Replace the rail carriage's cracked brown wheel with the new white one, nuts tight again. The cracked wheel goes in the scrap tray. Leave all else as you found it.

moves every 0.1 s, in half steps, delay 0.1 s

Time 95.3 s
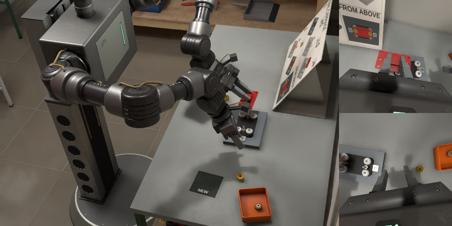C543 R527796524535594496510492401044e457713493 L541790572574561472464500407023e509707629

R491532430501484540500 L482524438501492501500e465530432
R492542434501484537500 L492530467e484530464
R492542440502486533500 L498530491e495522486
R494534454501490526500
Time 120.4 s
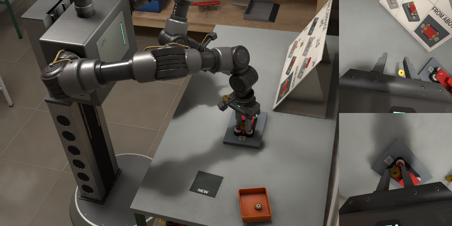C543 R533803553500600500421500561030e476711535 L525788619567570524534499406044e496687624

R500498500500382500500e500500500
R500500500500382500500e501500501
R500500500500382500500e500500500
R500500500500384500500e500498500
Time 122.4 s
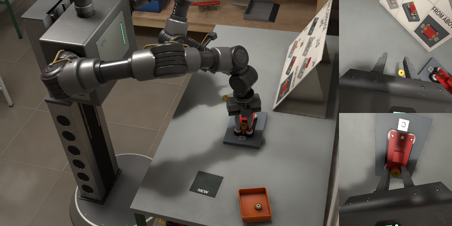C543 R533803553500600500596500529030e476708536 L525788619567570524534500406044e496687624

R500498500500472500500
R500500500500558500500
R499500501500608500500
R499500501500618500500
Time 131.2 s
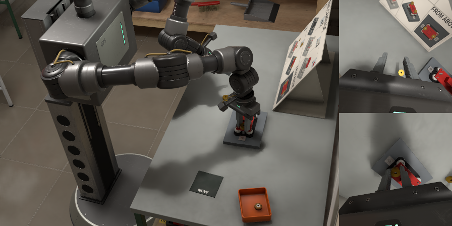C543 R533803552500600500445500584024e477717533 L525788619567570524534500406044e496687624

R500500503500574500500e499496499
R500500503500576500500
R500500503500574500500e499498499
R500500503499570499500
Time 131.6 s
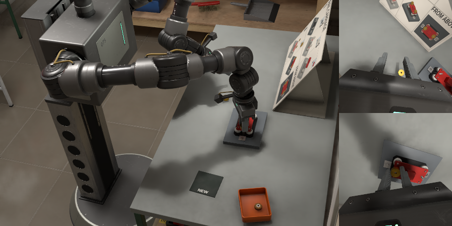C543 R533803552500600500494500600024e477717533 L525788619567570524534500406044e496687624

R500500503499546499500
R500500503500520500500
hold
hold
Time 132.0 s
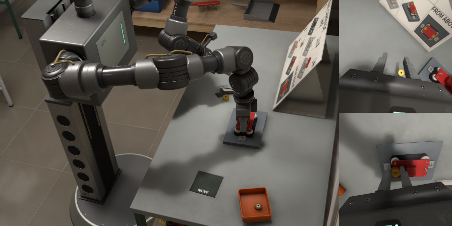C543 R533803552500600500515500599024e477718533 L525788619567570524534500406044e496687624

R499500501500528500500
R499500501500554500500
R499500501500546500500e499502496
hold
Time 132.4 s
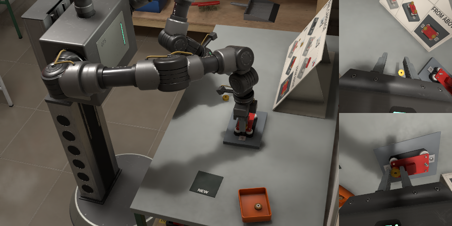C543 R533803553500600500538500592024e477719533 L525788619567570524534500406044e496687624

hold
R501500501500502500500
hold
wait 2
R500500500500454500510
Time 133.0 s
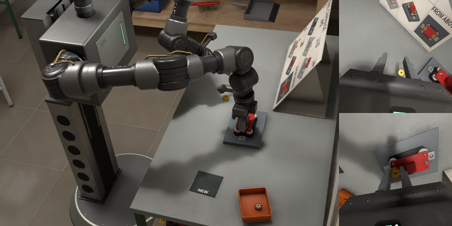C543 R533803553500600500540500592024e477719533 L525788619567570524534500406044e496687624

R500500500500408500506
R501500501500382500500
R500500503500382500500
R500498500500380500500e495470507
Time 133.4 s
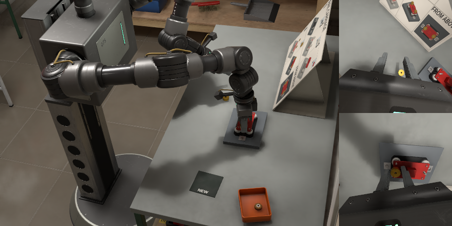C543 R533803553500600500481500598030e477715534 L525788619567570524534500406044e496687624

R499500499501380501500
R499500499501380501500
R500500500500380500500e499492501
R500500500500380500500e500504497
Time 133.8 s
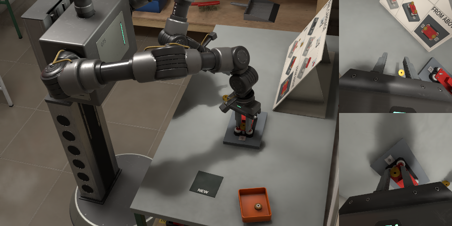C543 R533803553500600500414500551030e476711535 L525788619567570524534499406044e496687624

R500500500500382500500
R500500500500380500500e500500500
R500498500500394500486
R500500500500458500500
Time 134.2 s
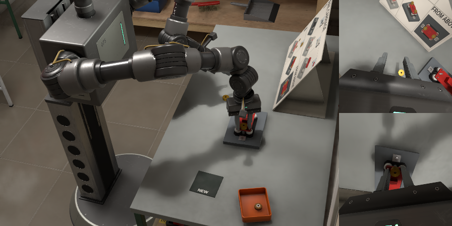C543 R533803553500600500404500471030e476711535 L525788619567570524534500406044e496687624

R500498500500528500500
R500498500500570500500
R500500500500580500500
R499500499500582500500
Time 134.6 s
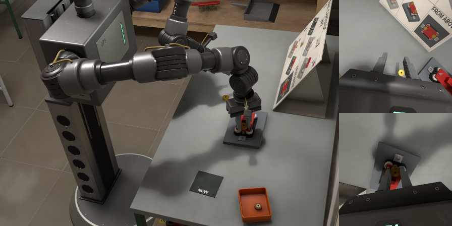C543 R533803553500600500401500488024e477713534 L525788619567570524534500406044e496687624

R499500499500582500500
R497500500500582500500
R497500500500580500500
R500500500500474500500
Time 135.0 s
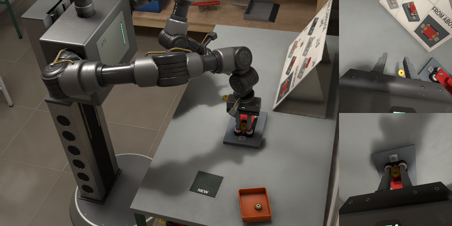C543 R533803553500600500409500542025e477717532 L525788619567570524534499406044e496687624

hold
hold
hold
hold
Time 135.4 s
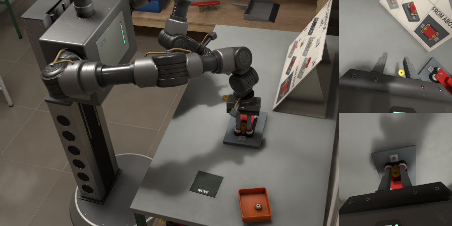C543 R533803552500600500403500525024e477716533 L525788619567570524534499406044e496687624

R499500501500500500510 L499506496493494504500
R499496501500500500507 L498514491482488510500
R499480501 L498524486472476520500
R499462499499496499526 L497530481466468525500
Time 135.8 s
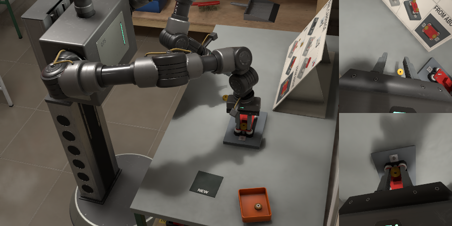C543 R533802553500600500403500525032e477715533 L525790618563575522539494408044e500687629

R493454490496480490500 L494534476462462529500
R485458481493460480500e465444432 L493536474461458532500
R476470470489444470500e454444410 L490536471463456536500e555538582
R469482466484432464500 L492536473465454536500e558556582
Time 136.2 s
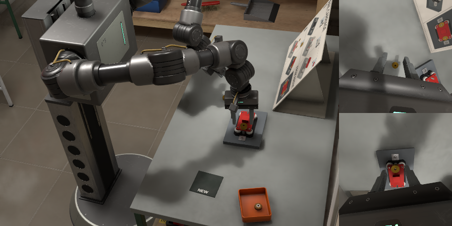C543 R532794550510599498401510507060e471705522 L524797613540590515565483426044e510691645

R469490466478428463500 L493534474471452537500
R469492466472428463500 L494534476475452538500
R468492467466432466500 L493528477480458534500
R466490466462434467500 L494522481484466527500
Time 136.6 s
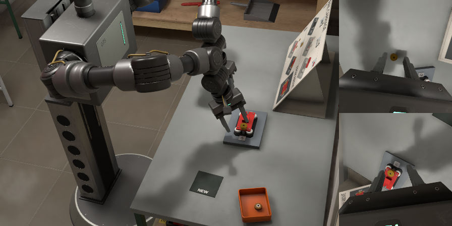C543 R526792543538592493416531456060e461699506 L522804608512599505589491455044e518703656

R468488467457438466500 L495514488492476518500
R466488466454440466500 L496508493495486510500
R469488466449442467500e471512456
R469488466446446470500e474526453 L500502500499498501500
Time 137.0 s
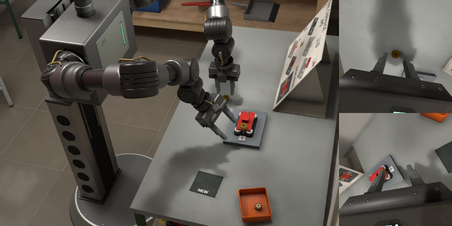C543 R519790536562578489451527417060e455698497 L522807606501600500595499469044e520706659

R473490473452458473500
R480490478460470479500e485530468
R488494487472480487500e487534471
R492496491482488492500e490528477
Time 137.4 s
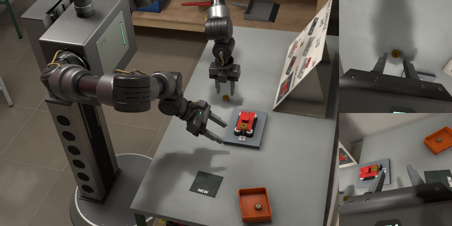C543 R514788531577562486480504402060e451704490 L522807606500600500595500469044e520707659

hold
hold
hold
hold
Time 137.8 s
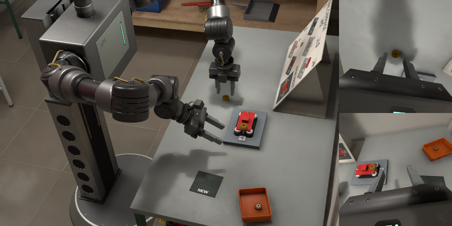C543 R513787530579559486483500401060e451706489 L522807606500600500595500469044e520707659

hold
L500518500
L500534500
L500540500
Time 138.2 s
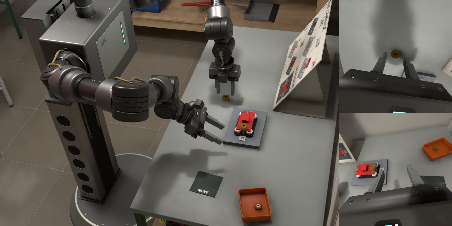C543 R513787530579559486483500401060e451706489 L522809606500600500595500469044e521709659

L501530499
L500516500
hold
L500500500
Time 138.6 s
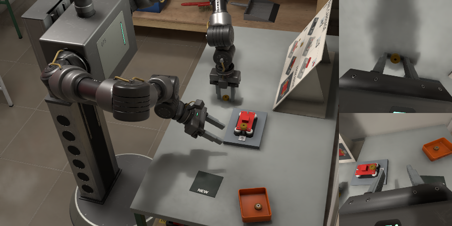C543 R513787530579559486483500401060e451706489 L522814606500600500595500469044e521712658

hold
L500500500500500500477
hold
hold
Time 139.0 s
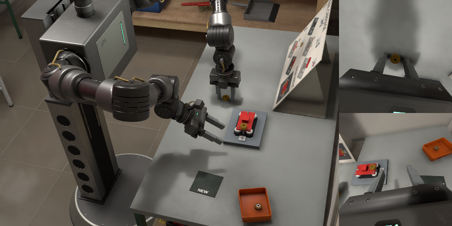C543 R513787530579559486483500401060e451706489 L522814606500600500595500469030e521712658

hold
L500500500
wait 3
L500472500
L501444499e490456507
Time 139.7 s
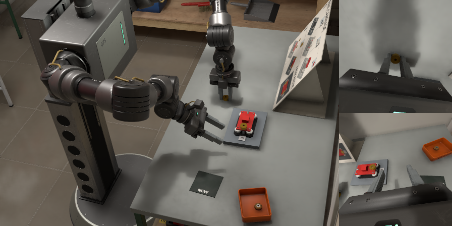C543 R513787530579559486483500401060e451706489 L522813606500600500595500469025e521711658

L506418489500492500500e484442503
L511418477500484500500e482446492
L521436457500472500500
L527464443501464501500
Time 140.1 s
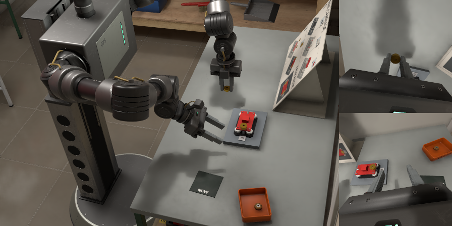C543 R513787530579559486483500401060e451706489 L524798601501600499598499479025e518701657

L530486438501460501500
L532494437500458500500
L530496438499458499500
L530496441499460499500
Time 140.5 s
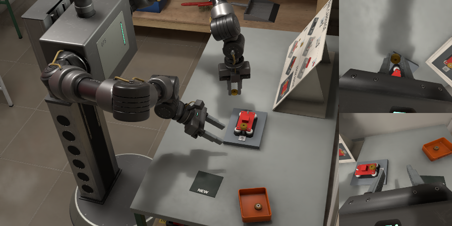C543 R513787530579559486483500401060e451706489 L531796589500600500600500508025e516704645

L532494439499460499500
L532496439500460500500
L530498441500462500500
L526500448500466500500
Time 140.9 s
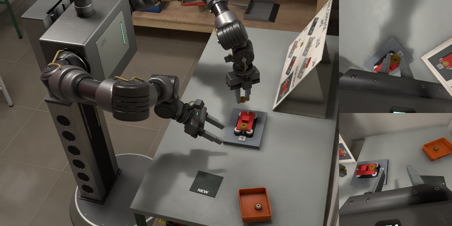C543 R513787530579559486483500401060e451706489 L537795577499600500594501535025e511709631

L517512466499476499500
L509526484500488497500
L503522495
hold
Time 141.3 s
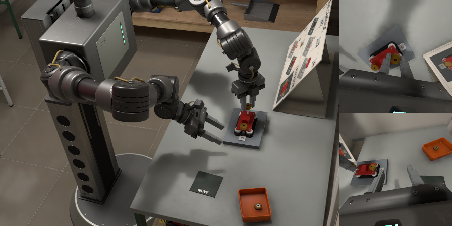C543 R513787530579559486483500401060e451706489 L539799572500600500589500546025e508714624

hold
hold
hold
R500500500
L501500501
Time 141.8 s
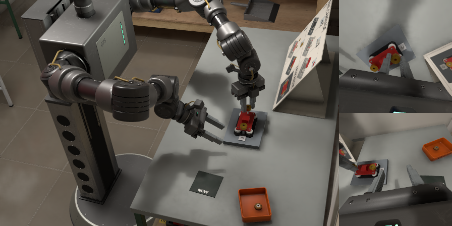C543 R513787530579559486483500401060e451706489 L539799572500600500589500545025e508714624

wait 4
L500500500
L500504500
L500508500
L500510500
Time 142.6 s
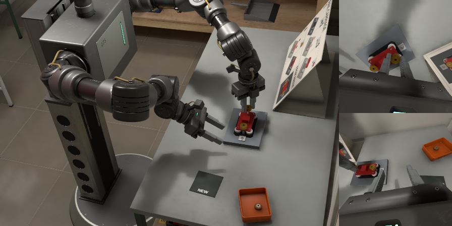C543 R513787530579559486483500401060e451706489 L540799572500600500589500545025e508714624

L500512500
L500512500
L500512500
hold
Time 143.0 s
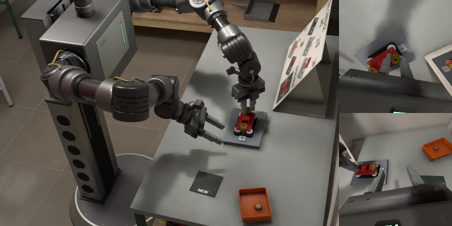C543 R513787530579559486483500401060e451706489 L539802572500600500589500545025e508716623

L500502500
hold
hold
L500502500500544500500
L500502500500590500500e494476500
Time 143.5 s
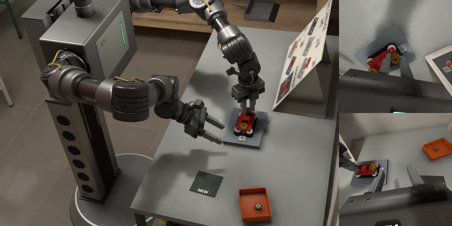C543 R513787530579559486483500401060e451706489 L539802572500600500593500537025e508716624

L500502500500616500500
L500502500500618500500e497488500
L500502500500616500500e501502501
L501502501500616500500
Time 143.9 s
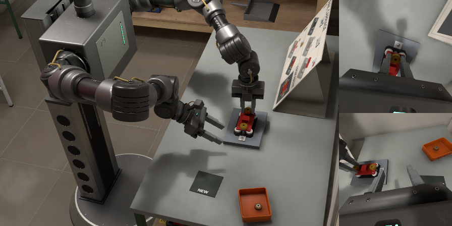C543 R513787530579559486483500401060e451706489 L539802572500600500591500458025e508712624

L501502501500616500500e500502500
L501502501501618499500
L501502501500618497500e503502503
L500502500499616499500e503506500
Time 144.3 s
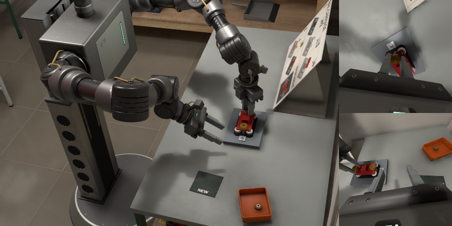C543 R513787530579559486483500401060e451706489 L539802572500600500531500405025e507712623

L500502500500614500500e503510500
L500502500500616500500
L500502500500618500500e500500500
L500502500500618500500e500502500
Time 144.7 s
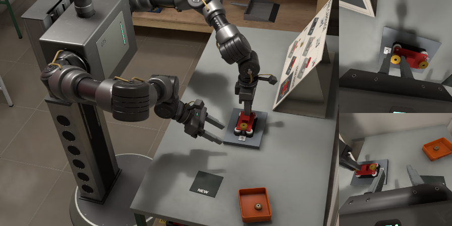C543 R513787530579559486483500401060e451706489 L539802572500600500453500412025e507712623

L500502500500616500500e501502501
L500502500499616499500e503500503
L500502500499618499500e503504500
L500502500500618500500e500502500
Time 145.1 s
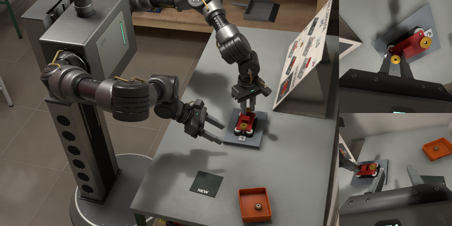C543 R513787530579559486483500401060e451706489 L539802572500600499404500474025e508712624

L500502500500616500500e500502500
L500502500501618499500e499500499
L500502500501616499500e500502500
L500502500500616500500
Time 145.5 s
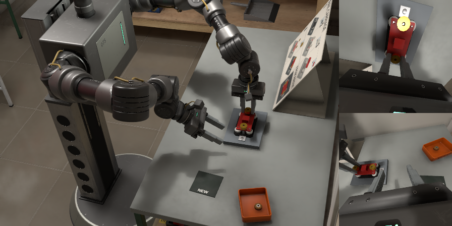C543 R513787530579559486483500401060e451706489 L539802572500600500414500551025e507712623

L500502500500618500500
L500502500500610500500
L500502500500570500500
L500502500500530500500
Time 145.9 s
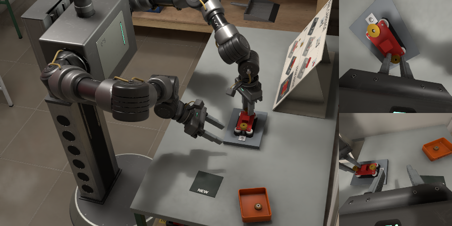C543 R513787530579559486483500401060e451706489 L539802572500600500467500595025e506708623

hold
hold
L500502500500454500510
L500502500500408500506
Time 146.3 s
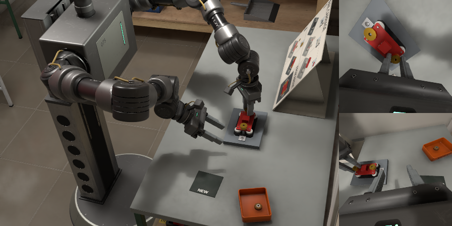C543 R513787530579559486483500401060e451706489 L539802572500600500462500592025e506709623

L500502500500382500500
L500500500500380500500
L500498500500382500500
L500498500500382500500
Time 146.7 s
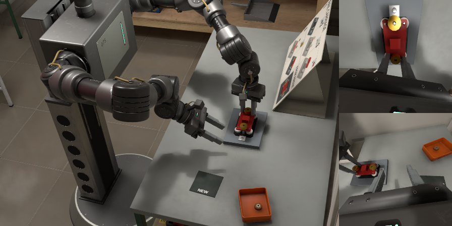C543 R513787530579559486483500401060e451706489 L539802572500600500406500535031e508714623

L500498500500382500500
L500500500500382500500
L500500500500382500500e501506501
L499500501500382500500e500500500
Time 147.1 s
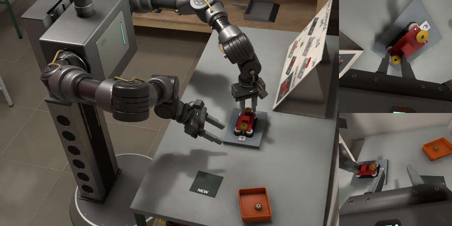C543 R513787530579559486483500401060e451706489 L539802572500600500411500455031e509718624

L500498500500384500500e500494503
L499500501499384501500e501498501
L500500500500382500500e499498499
L500500500500382500500e500500500
